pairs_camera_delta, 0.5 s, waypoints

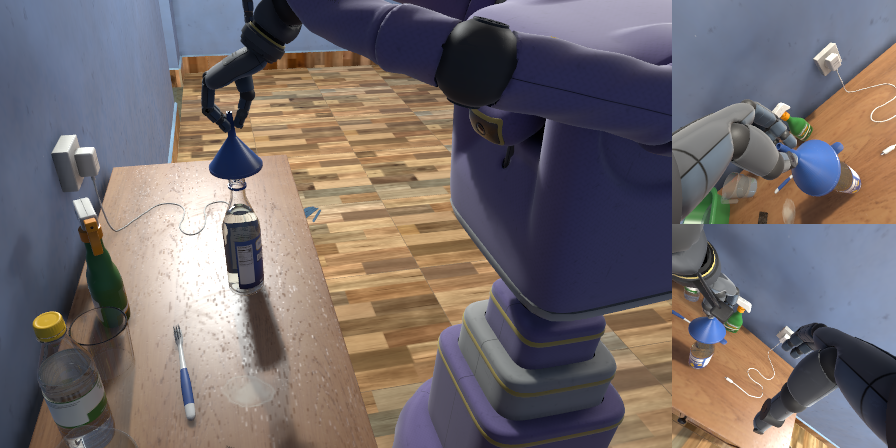R -97 -356 890, -2 84 55, -98 10 -19, 83, tips 17 -11 104, 26 92 107, 7 92 107. L -162 -160 801, -2 84 54, 98 -10 19, 4, tips 17 -29 105, 26 -48 107, 7 -48 107. Camera 640, 2 -84 -55

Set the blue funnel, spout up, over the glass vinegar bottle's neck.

R: position x=+0 y=+0 z=+0 rotation rx=+0.0 ry=+0.0 rz=+0.0 | L: position x=+0 y=+43 z=+29 rotation rx=+0.0 ry=+0.0 rz=-0.1 grip=-4 thumb thumb_x=+1 thumb_y=-6 thumb_z=-1 index index_x=+0 index_y=+4 index_z=-2 middle middle_x=+0 middle_y=+3 middle_z=-1
